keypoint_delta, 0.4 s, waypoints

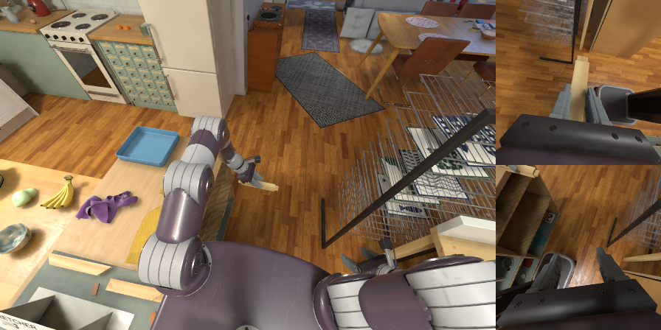R 358 715 140, -16 82 55, 96 -1 29, 66. L 54 802 478, 62 77 -15, -23 0 -97, 29. Base. Camera 928, 0 81 59, 100 0 0

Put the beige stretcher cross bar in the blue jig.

R499500498501499500501499500 L499499497507500529494500473 B459498501
